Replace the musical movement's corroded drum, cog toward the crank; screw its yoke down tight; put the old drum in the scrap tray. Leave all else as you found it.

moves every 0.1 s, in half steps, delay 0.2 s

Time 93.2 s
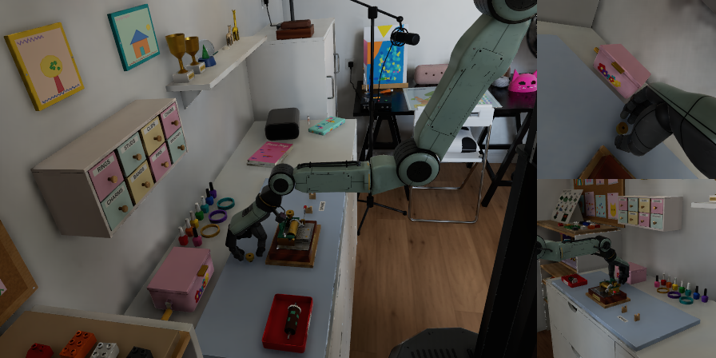C531 R466695474500600500400500503035t519529649i531583650m508583650r487548580e581627465

hold
R499502499t500502500i500499500m500499500
Rt500505500i500495500m500495500
R499502499t500505500
Rt500505500i500495500m500495500
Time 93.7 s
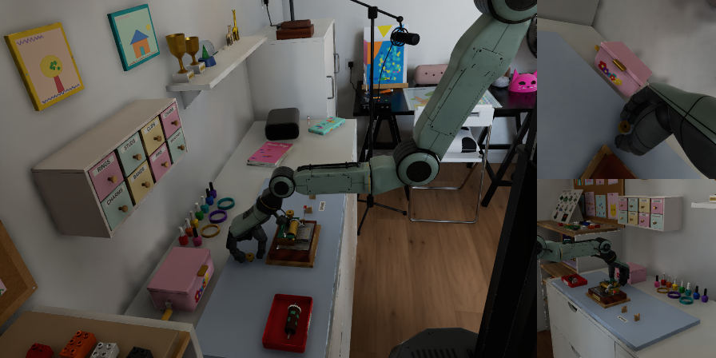C531 R466697474500600500400500503033t520530649i531582650m508583650r487548580e581627465

Rt500504500i500495500m500495500
Rt500504500i500495500m500495500
Rt500505500i500495500m500495500
Rt499500500i500495500m500501500
Rt500506498i500498499m500498499
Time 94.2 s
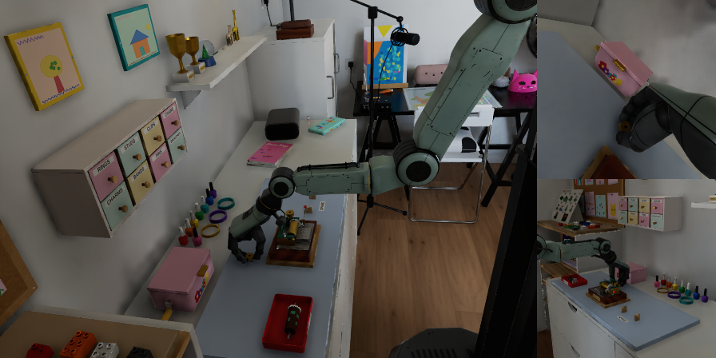C531 R466697474500600500400500503020t520536649i531575650m508575650r487548580e581627465

R500498500t501512496i499496498m500495497r500500497
R500486500500494500500m500495498r500500496
R500470500500486500500m500495498
R500454500499470501500i499494498r500500496
R500442500499454499500
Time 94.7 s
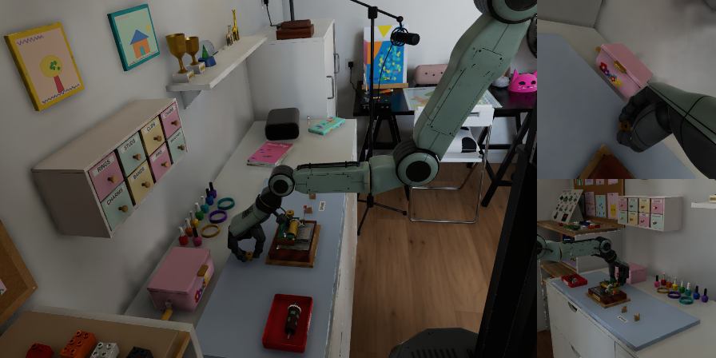C531 R466695474500600501400500500017t520538648i531574650m508575650r487548576e581627465

R504436501499446499500t501511497m500494498r500500497
R511438502499438499500t501513497i499493498m500493498r500501497
R521440503499432499500t501515496r500501497
R551454506499428499500m500493497r500501497
R580472511499426499500r500501497
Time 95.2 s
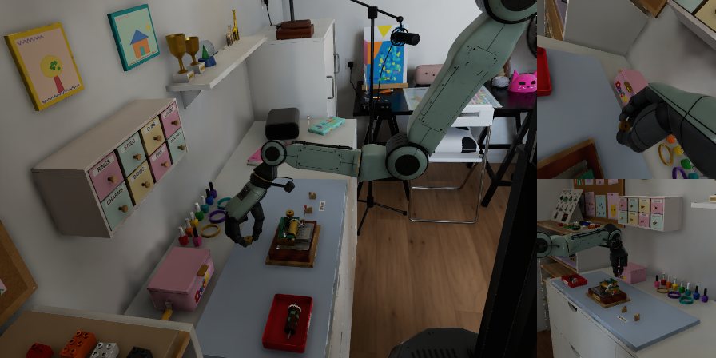C531 R468679474500600501412500453017t520538648i531574650m508574650r487549571e577625470

R595490511499428499500t501514496i498492498
R593498512500436497500
R570508510498454496500r500502499
R543514507498472496500
R521512503498486496500
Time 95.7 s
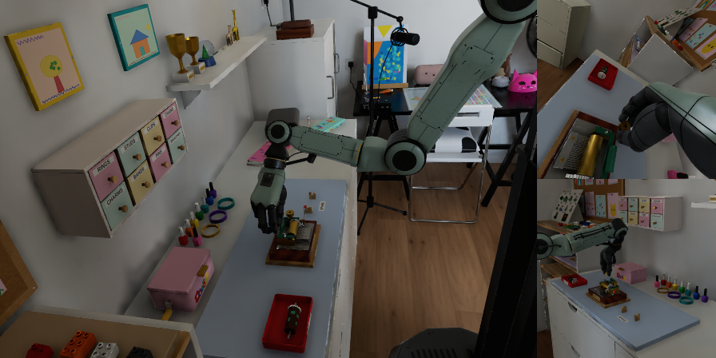C531 R490674477498600501458500409017t520538648i531574650m508574650r487550568e578625475

hold
R501500499
hold
hold
hold
R500504500500504500500
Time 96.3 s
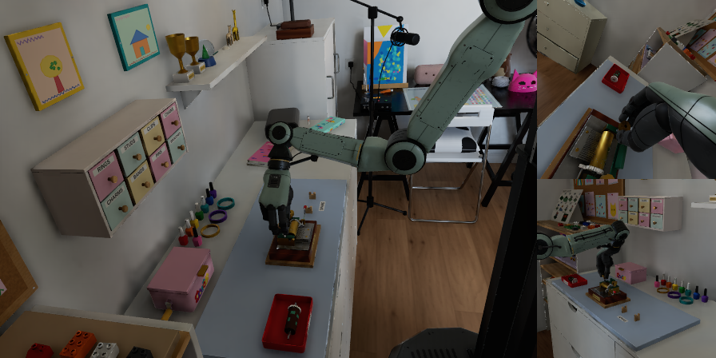C531 R494676477500600500466500406017t520538648i531574650m508574650r487552567e579625476

R501508499500512500500
R501506499500520500500
R500504500501528501500
R500504500501532501500
R501506499500536500500
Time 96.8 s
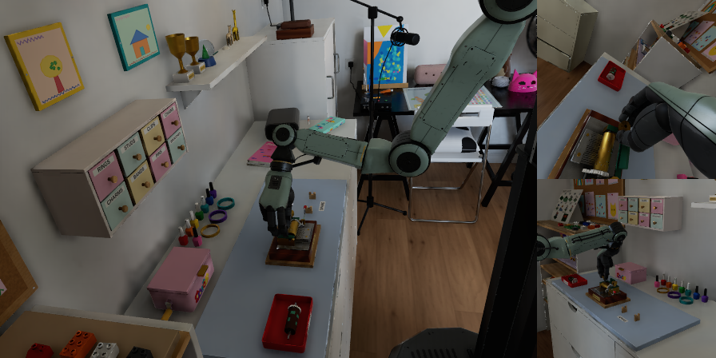C531 R494677477500600500456500410017t520538648i531574650m508574650r487552567e581626475

R500504500500538500500
R500504500501540501500
R501506499501544501500
R501506499500548500500
R501504499500552500500
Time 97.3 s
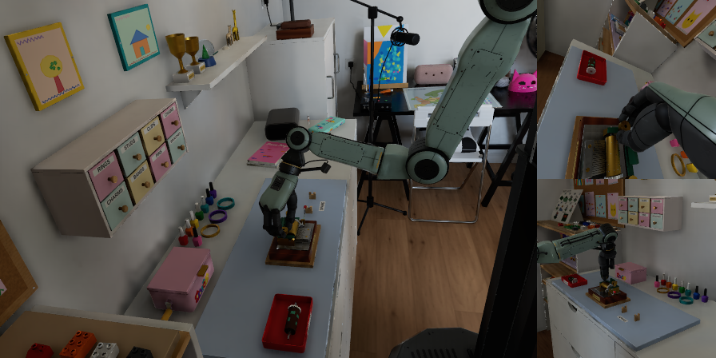C531 R494678477500600500426500433017t520538648i531574650m508574650r487552567e591630471

R501504499501556501500
R500504500501558501500
R500504500501560501500
R501504499501558501500
R501504499500558500500
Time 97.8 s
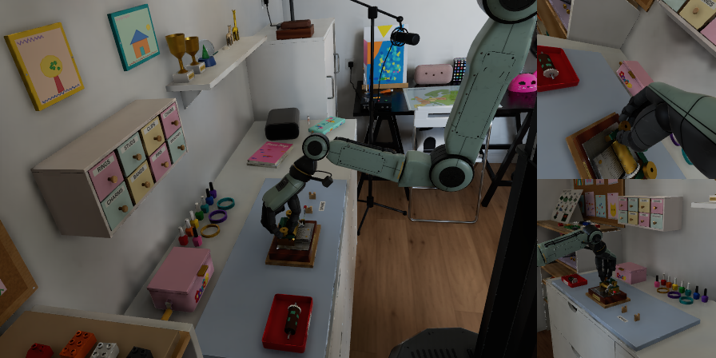C531 R494679477500600500402500480017t520538648i530573650m508574649r487552567e603634464

R500502500501552499500
R500502500501544499500
R500502500500532500500
R500502500500518500500
hold
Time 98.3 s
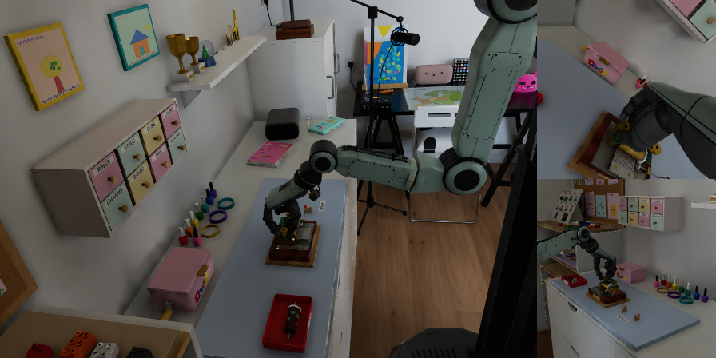C531 R494679477500600500404500528017t519538648i530573650m508574649r487552567e608634461

R500502500501502499500
hold
hold
Rt502510498i499495499m499496499
Rt500502500i500499500m500499500
R500502500500502500500t500499500i500501500m500501500
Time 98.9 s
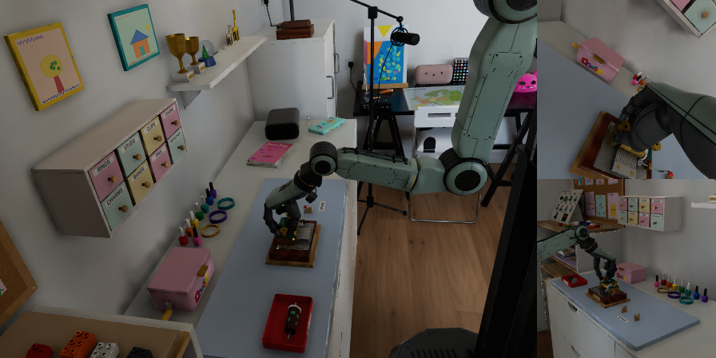C531 R494679477500600500406500533017t519538648i530573650m508574649r487552567e608634461

hold
R501500501t500500499i500501500m500501500
R501496501t500499500i500501500m500501500
R501478501500498500500t500496500i500504500m500504500
R502462504502494504500t500493500i500508499m500508499r500498504
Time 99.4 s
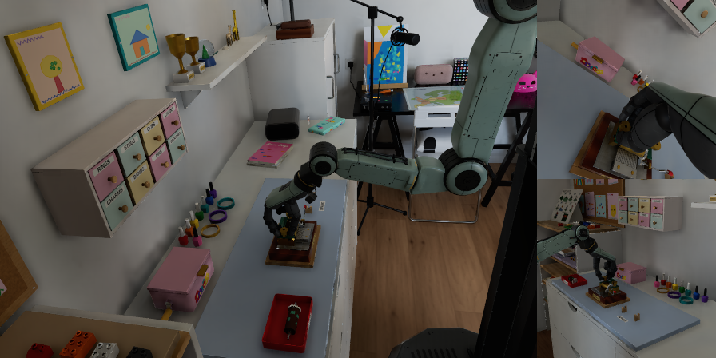C531 R494679477500600500406500534020t519536649i531575650m508576650r487552567e608634461

R506468517504482517500i500508499m500506500r500497507
R514482529507468528500t500497500i500504500m500503500r500497508
R516490533507466531500r500499507
R513494531504470528500r500500505
R511498529501474525500i500499500
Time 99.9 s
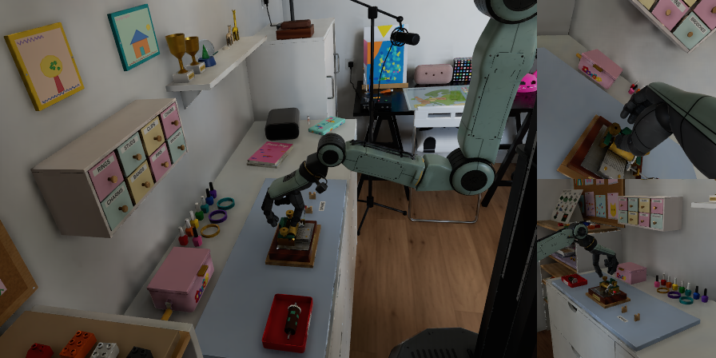C531 R495672480488599502403488520035t519530649i531584650m508583649r487549574e615635460

R510500528500476524500r500500502
R508498527500476524500
R511498526498476523500
R511498526497476521500
R508498527497474521500
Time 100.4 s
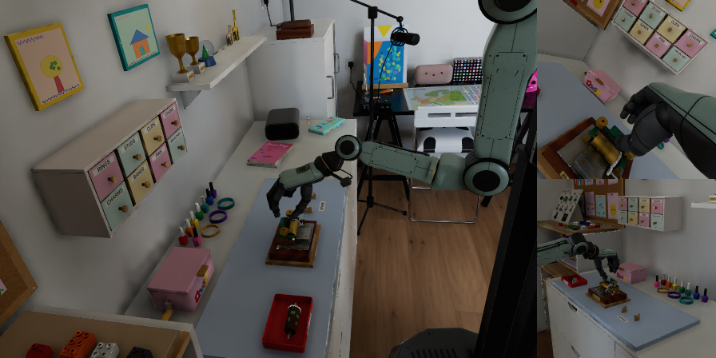C531 R497670488464593498407463495034t519529649i531583650m508583649r487549579e622635458

R508498529495472523500
R508498532493470526500
R507498534491470527500
R507496531492474523500
R507498522494480516500
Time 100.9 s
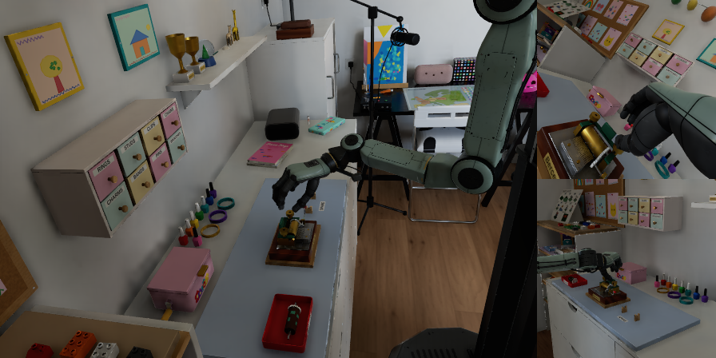C531 R499669496446582482422443475034t519529649i531583650m508583649r487549579e617635462

R503500511496490507500
hold
hold
hold
Rt501500500i500501500
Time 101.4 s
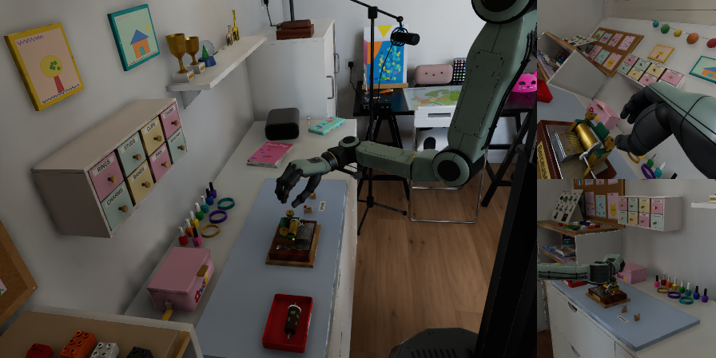C531 R500669500439573470435432468034t519529649i531583650m508583649r487549579e610634470

Rt521510500i501517501m500507503r500499502
Rt550532489i503544496m500534505r499500523
Rt560555470i503570479m499571494r496536559
Rt539569453i502564471m498585473r492599551
Rt502566449i500539475m497555476r492620510
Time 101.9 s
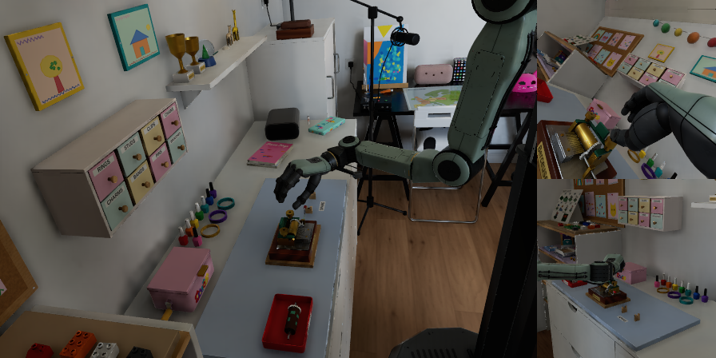C531 R500669500439573470434432468037t532534649i531593651m508588652r487548581e610634470

Rt484542467i500517485m498528478r495587477
Rt491515487i500507493m499509491
Rt496499502i495488511m499493505r500505495
Rt496482512i489450531m499443525r501473518
Rt485466516i489413532m500391504r505411519
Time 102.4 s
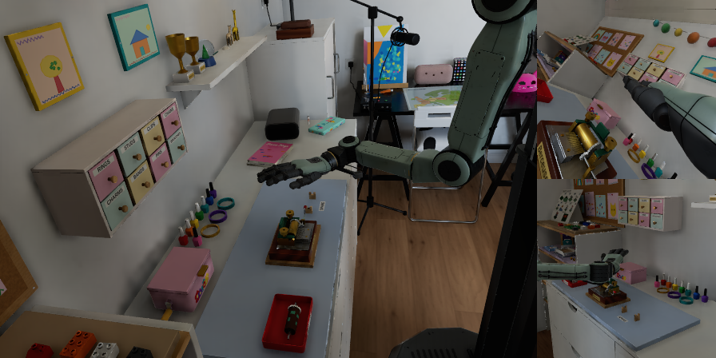C531 R500668500439573470434432468033t573622589i534668619m506680626r478671619e610634470

Rt472452509i495411516m503391457r508385476
Rt464451496i499442501m503435445r507414442
Rt473465492i500476497m502481464r504466448
Rt485482496
Rt491494497i501496499m500500493r500500493
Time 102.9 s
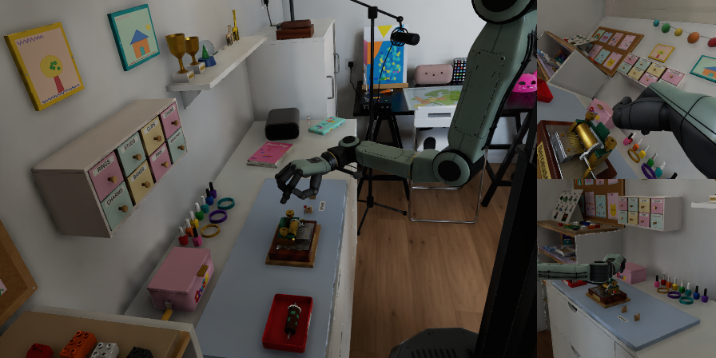C531 R500669500439573470434432468000t545573603i522569652m507555604r485552605e610634470

R498504496t495497498i501494498r500501495
R494520486
R489536482r500500499
R483538495i500498500
R481530515i500497499
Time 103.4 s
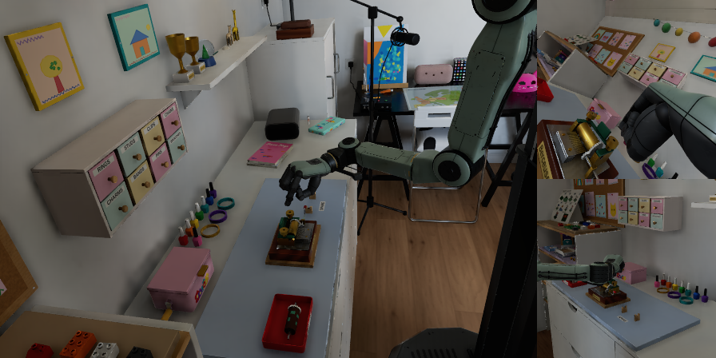C531 R500670499439573470434432468000t528554597i523558649m507553590r486549580e610634469

R496516531i500498500
R517506537500500500500
R536504520i500498499
R544504494i501497499
R534504469
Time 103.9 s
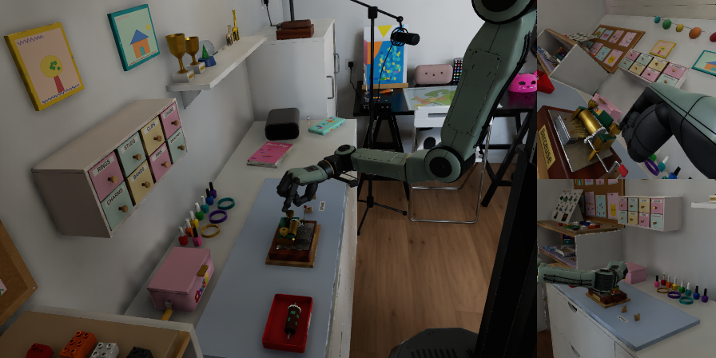C531 R498677503439573470435432468000t527553597i523560650m507553589r486548580e606633474

R512504454
R483504457i500499500
R461506475
R458504505
R464504530i499502501
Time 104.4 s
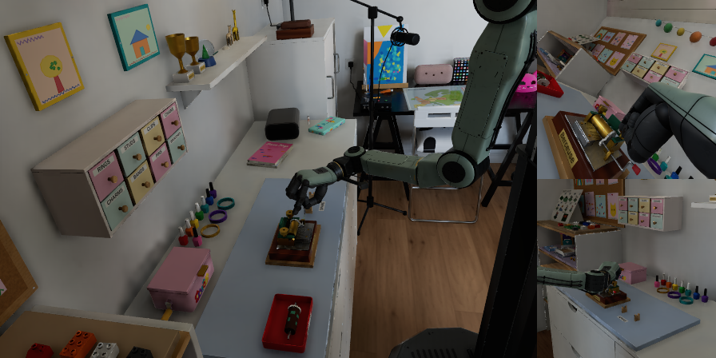C531 R503677497439573470435432468000t527552597i524556648m507553589r486548580e612634468

R489502544
R517500543
R538500521i500496499
R546500494
R535502467i501495499
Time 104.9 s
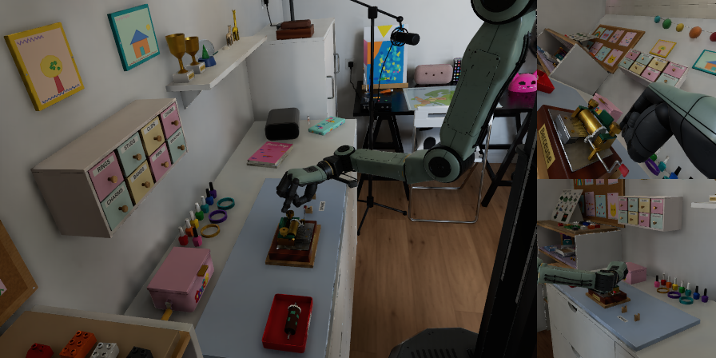C531 R498677504439573470435432468000t527553597i523560650m507553589r486548580e606633474

R512504454
R481504458i500496499
R461506475
R458504505
R466506528
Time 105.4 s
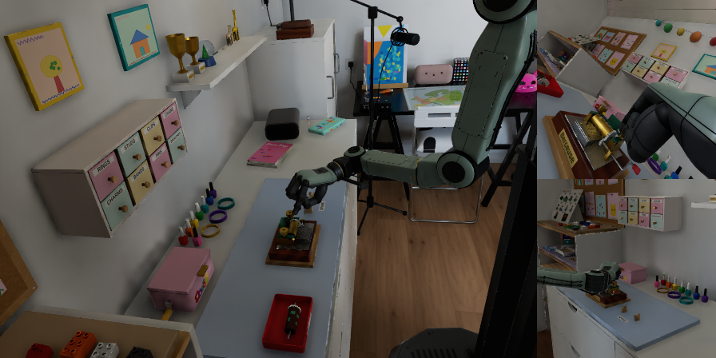C531 R503677497439573470435432468000t527553597i523555648m507553589r486548580e612634468

R488504543
R515504543
R536502523i500496499
R545502495
R533502467i501494498
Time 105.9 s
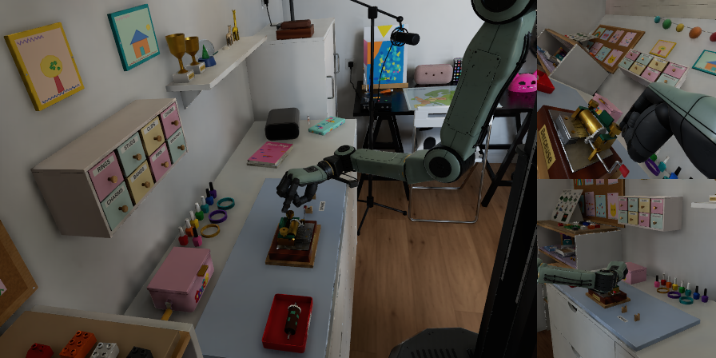C531 R497677502439573470435432468000t527553597i523560650m507553589r486548580e606633474

R514504453
R483506457
R461506475
R456504503
R464504530i500501500
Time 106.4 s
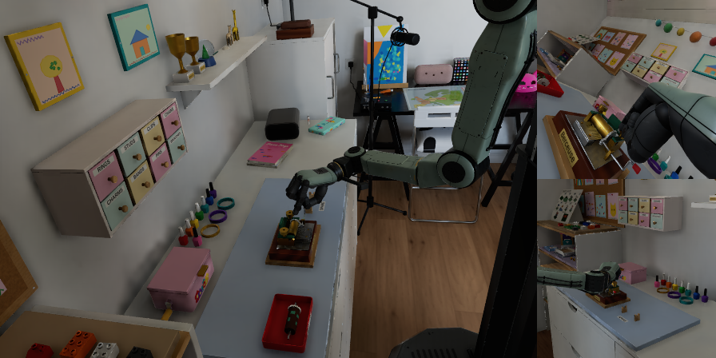C531 R504677498438573470435432468000t527552597i523556648m507553589r486548580e612634468

R488504546
R516504545i500499500
R539502522i500497499
R546502494i500498499
R533502467i500497499
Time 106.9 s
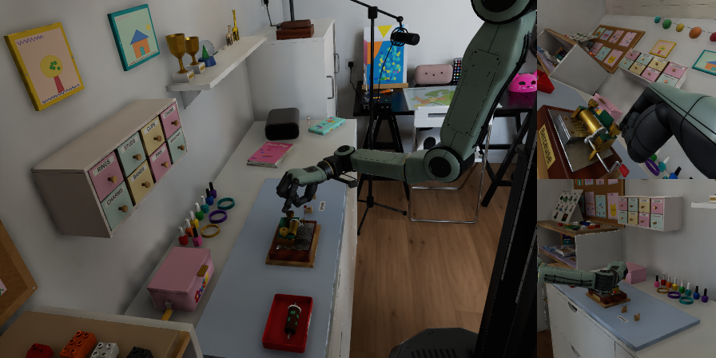C531 R498677504439573470435432468000t527553597i523559649m507553589r486548580e606633474

R511504453i500499500
R481504458
R461504475
R456506503
R464506527
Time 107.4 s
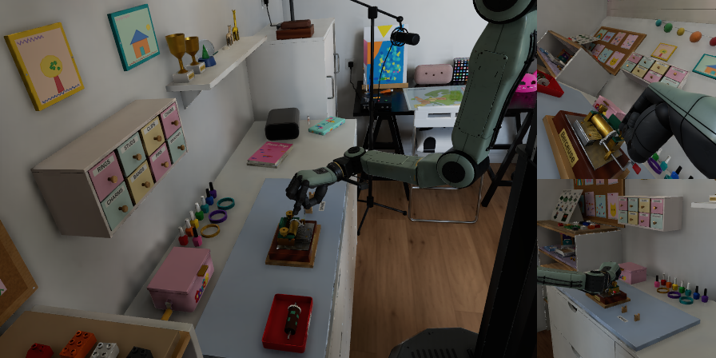C531 R503677497439573470435432468000t527553597i524555648m507553589r486548580e612634468

R488504543i499500500
R512502543i500498499
R514500526
hold
Ri499500500
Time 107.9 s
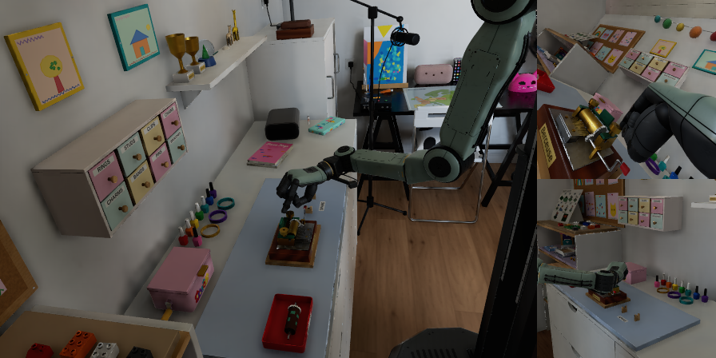C531 R497678504439573470434432468000t527553597i523561650m507553589r486548580e606633474

R500500497
R504500498
R524500495i500498500
R539500487
R533502467i501495498
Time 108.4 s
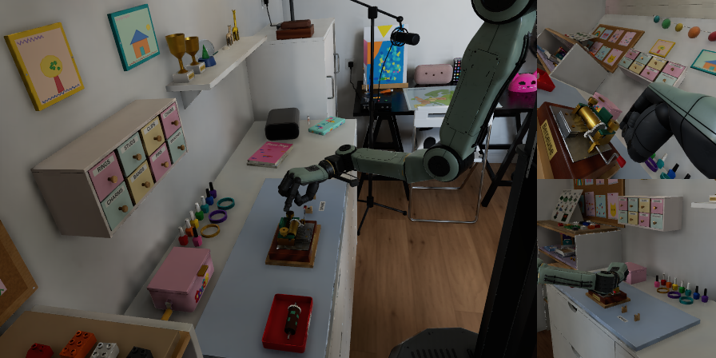C531 R499678505439573470434432468000t527553597i523560650m507553589r486548580e606633475

R512504457i501493498
R483504460
R459504476
R455504505
R464504530
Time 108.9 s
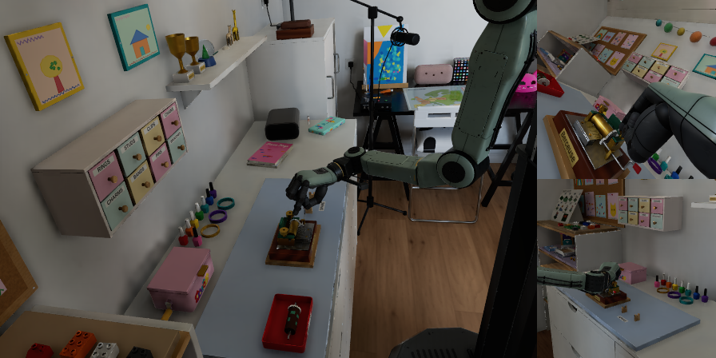C531 R503677497439573470434432468000t527553597i524555648m507553589r486548580e612634468

R489504544i500499500
R515504543
R536502523
R545502495
R533504470i500496499
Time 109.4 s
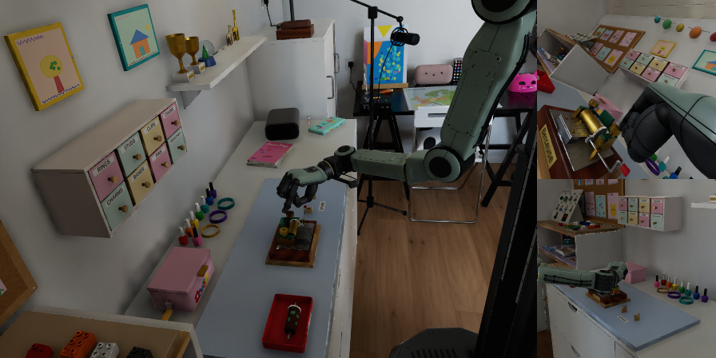C531 R498677503439573470435432468000t527553597i523559650m507553589r486548580e606633474

R511504456
R483504460
R459504476
R455504505
R466504528i499502501
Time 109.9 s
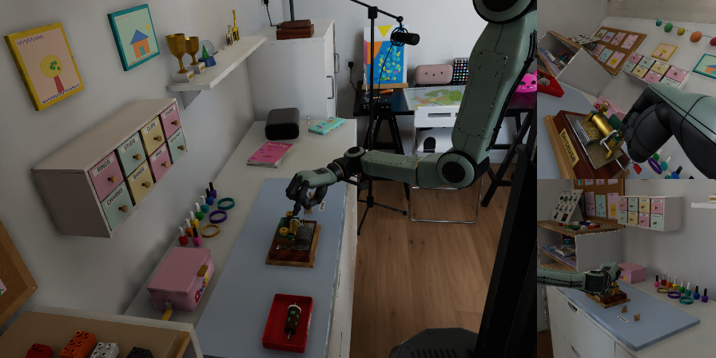C531 R503677497439573470434432468000t527553597i524555648m507553589r486548580e612634468

R489504544i500499500
R515502543i500498499
R536502523
R544502497
R533502470
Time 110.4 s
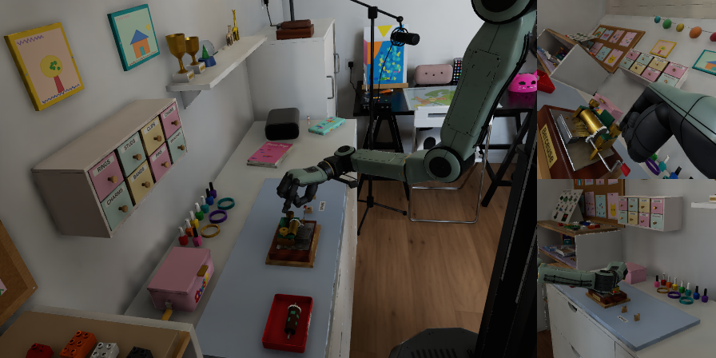C531 R497677502439573470435432468000t527553597i523560650m507553589r486548580e606633474

R511502456i500496499
R481502461i500497499
R461504478i500499500
R456502506
R466504528i499503501
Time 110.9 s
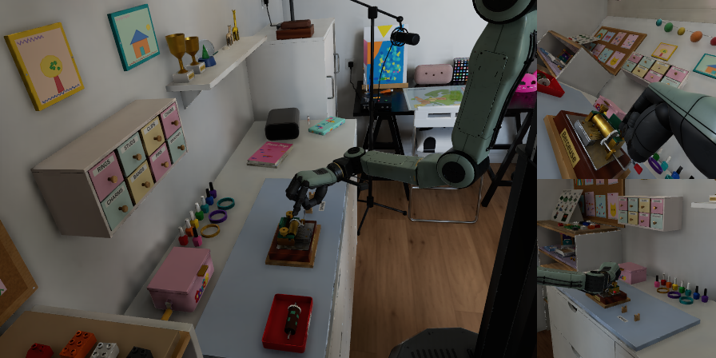C531 R503677497439573470434432468000t527553597i523556648m507553589r486548580e612634468

R489504544i500502501
R509504543
R514500526
Ri500497499
Ri500498499
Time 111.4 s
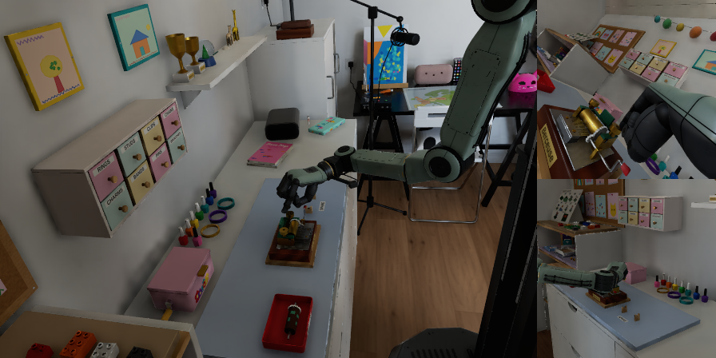C531 R497678503439573470434432468000t527553597i523560650m507553589r486548580e606633474

R499500499i500498499
R498500496
R498492482i499500500
R497486470i500501500
R490498475
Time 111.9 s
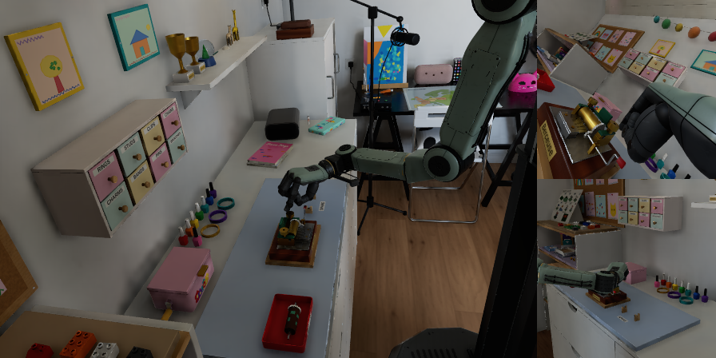C531 R498677504439573470434432468000t527552597i523557649m507553589r486548580e606633474

R488512492
R501510520i500502501
R517506535
R532504521
R541502497
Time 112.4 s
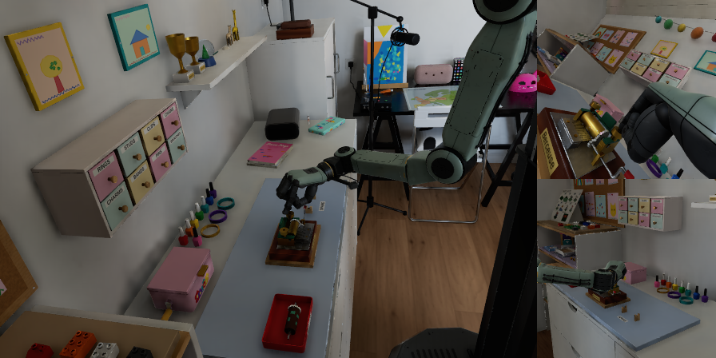C531 R497677501439573470435432468000t527552597i523558649m507553589r486548580e607633473

R533502470i500498499
R514502456i500497499
R483502460
R461502478
R458502507
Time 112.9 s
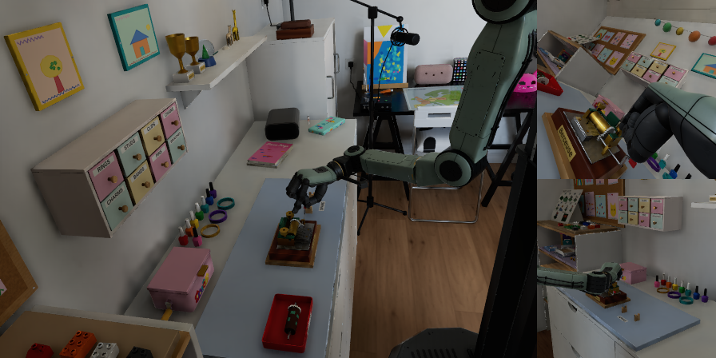C531 R504677499439573470434432468000t527553597i523557649m507553589r486548580e612634468

R467502530i500501500
R492502544
R515500543
R518494528i499500500
R512486508
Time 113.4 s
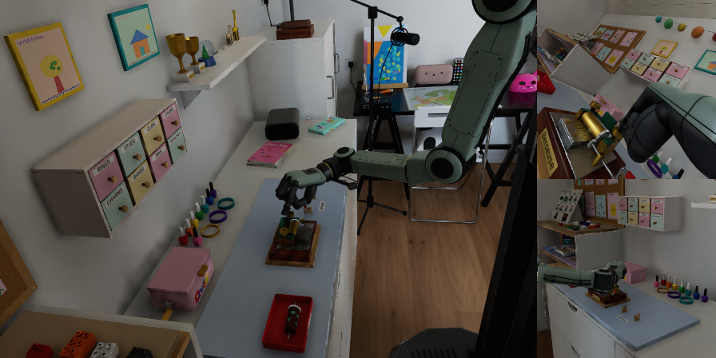C531 R496678501439573470434432468000t527553597i523559649m507553589r486548580e606633473

R504476490i500501500
R497476470
R491488445
R486498427i500502501
R484504420
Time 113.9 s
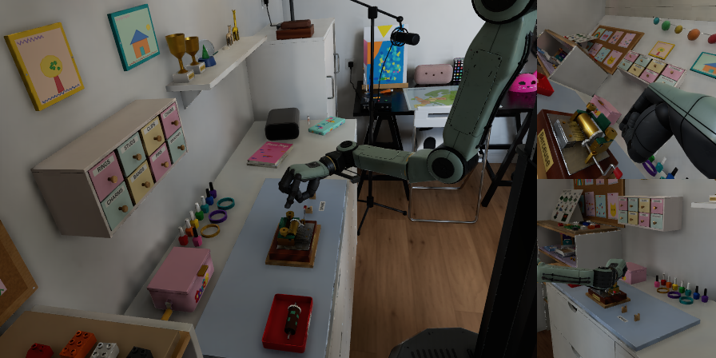C531 R499673502439573470434432468000t527552597i523557649m507553589r486548580e608634472

R484504420
R484504423i499500500
R485506437
R482514470
R482520505
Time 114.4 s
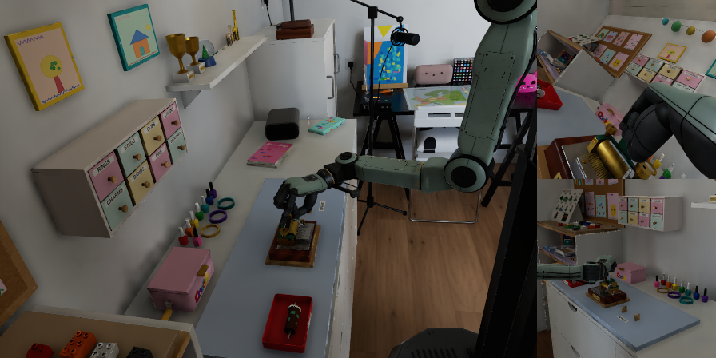C531 R495674483439574470434432467000t527553597i523558649m507553589r486548580e615635463

R496514531
R516506539i500499500
R534502523
R544502497i501495498
R533502470i501495499
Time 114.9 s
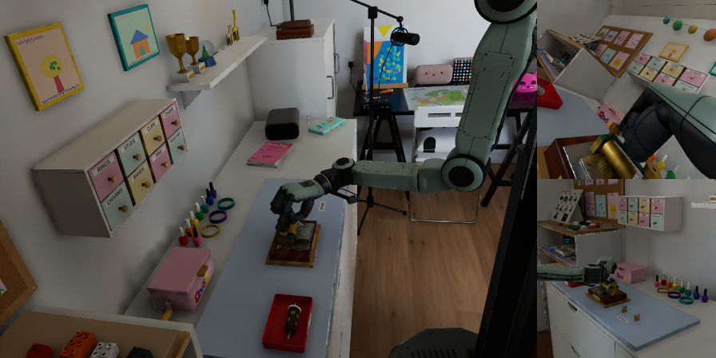C531 R493677481439573470435432468000t527553597i522561650m507553589r486548580e613635464

R514504456
R486506460i501494498
R462504476
R456506503i501496499
R464508527
